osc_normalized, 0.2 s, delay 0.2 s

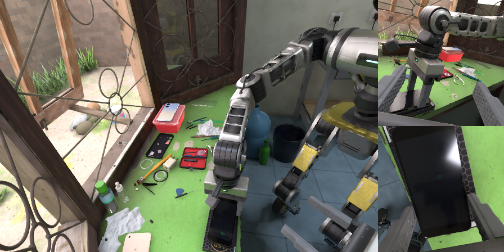R 589 -77 40, 5 4 -100, 63 -78 0, 66. L 537 92 186, 7 -100 0, -100 -7 0, 86. Camera 807 162 586, -39 -71 -59, -83 54 -10

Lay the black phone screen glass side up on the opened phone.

[0.001, -0.001, -0.009, 0.000, 0.000, 0.000, -0.09, 0.000, 0.000, 0.000, 0.000, 0.000, 0.000, -0.57]
